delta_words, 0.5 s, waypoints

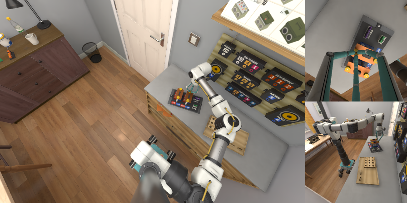R 333 936 512, 0 100 0, -43 0 -90, 8, tips 0 -11 199, 9 5 200, -9 5 200. Base. Camera 1046, 0 92 40, 100 0 0

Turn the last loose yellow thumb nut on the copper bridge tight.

R down 7 ccw 17 open 1t500500500i500500500m500500500 B500500500
